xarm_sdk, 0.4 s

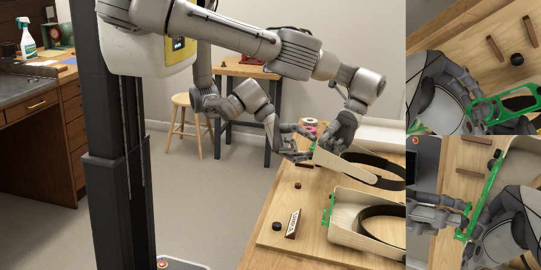R 511 42 972, -45 -81 -37, 3 40 -91, 0, tips 18 40 122, 19 64 124, 7 48 70, -11 46 62. L 484 77 968, 99 1 -12, 11 27 95, 28, tips 15 -27 134, 28 -72 135, 7 -69 135, -11 -47 60. Base. Camera 571 -1009 1466, -33 85 -40, 93 36 0
right.set_servo_cartesian([510.9, 42.3, 971.9, -112.1, -9.2, 154.6])
right.set_gripper_position(0)
right.move_thumb(17.9, 40.0, 121.9)
right.move_index(18.6, 64.1, 124.0)
right.move_middle(7.3, 47.6, 70.1)
right.move_ring(-11.4, 45.7, 62.3)
left.set_servo_cartesian([483.6, 76.6, 967.6, 97.3, 15.8, 92.5])
left.set_gripper_position(226)
left.move_thumb(14.7, -26.9, 133.6)
left.move_index(28.0, -72.2, 134.6)
left.move_middle(7.2, -69.3, 134.9)
left.move_ring(-10.7, -46.9, 60.2)
base.move(0.0, 0.0, 0.0)

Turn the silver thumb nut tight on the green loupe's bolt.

right.set_servo_cartesian([510.3, 41.7, 972.5, -112.1, -9.1, 154.6])
right.move_thumb(17.9, 42.5, 121.2)
right.move_index(19.7, 56.9, 120.8)
right.move_middle(7.3, 47.6, 70.9)
right.move_ring(-11.4, 45.7, 62.2)
left.set_servo_cartesian([484.7, 77.4, 967.8, 97.0, 13.6, 92.4])
left.set_gripper_position(103)
left.move_thumb(12.7, -68.9, 115.6)
left.move_index(23.1, -49.7, 125.8)
left.move_middle(6.5, -54.1, 128.9)
